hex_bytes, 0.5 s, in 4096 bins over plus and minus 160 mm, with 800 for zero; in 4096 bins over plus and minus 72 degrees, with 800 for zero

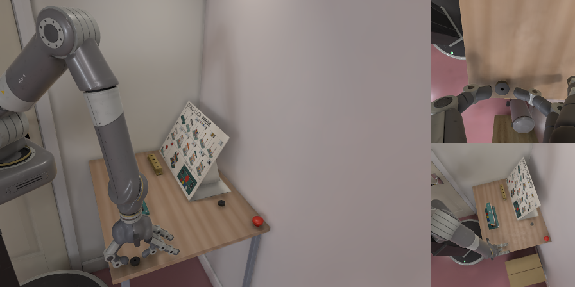R -187 744 610, 2 100 1, 89 -2 45, 39, tips 0 -32 158, 30 124 157, 0 30 160, -30 122 159. Base. Camera 1543, 4 46 89, 100 -9 0

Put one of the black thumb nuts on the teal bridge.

7FE7FC8B6800800800CF38008457ED8007DF8218007A57E68007D6823800800800
